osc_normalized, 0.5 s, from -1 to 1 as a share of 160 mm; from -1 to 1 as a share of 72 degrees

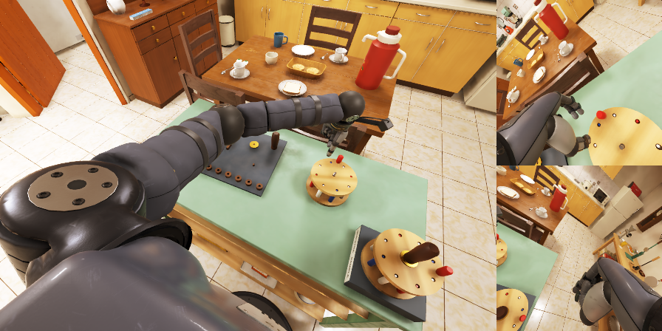R 530 -277 405, 0 0 -100, 100 0 0, 0, tips 21 44 80, 18 48 125, 6 44 75, -10 40 66, -23 39 60. L 665 129 137, -21 -2 -98, -95 -23 21, 40, tips 15 -20 124, 23 -75 126, 6 -74 125, -10 -41 60, -22 -41 54. Base. Head 39 52. Camera 109 45 673, 47 38 -79, 63 -78 0

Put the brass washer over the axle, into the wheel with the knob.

[0.000, 0.000, 0.000, 0.000, 0.000, 0.000, 1.00, 0.000, 0.000, 0.000, 0.000, 0.000, 0.000, 0.000, 0.000, 0.000, 0.000, 0.000, 0.000, 0.000, 0.000, 0.000, -0.157, 0.741, -0.015, 0.003, -0.064, -0.017, 0.05, 0.000, 0.000, 0.000, 0.000, 0.000, 0.000, 0.000, 0.000, 0.000, 0.001, 0.008, 0.027, 0.003, 0.005, 0.012, 0.000, 0.000, 0.000, 0.000, 0.000]
